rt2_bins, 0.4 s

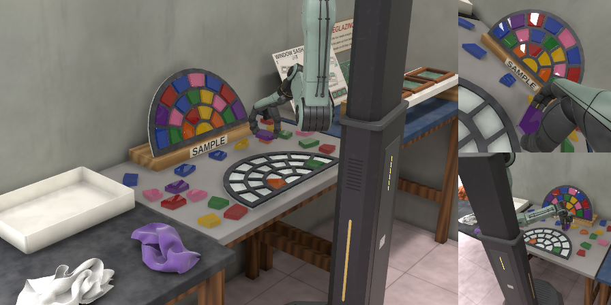R 358 -234 93, 1 -5 -100, 100 -8 1, 63, tips 19 14 149, 31 95 150, 8 98 150, -13 52 67. Base. Camera -677 1703 927, 48 -79 -39, -85 -53 1

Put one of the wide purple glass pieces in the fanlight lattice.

0 63 102 122 125 128 149 149 128 128 128 128 128 128 128 128 128 128 128 128 128 128 128
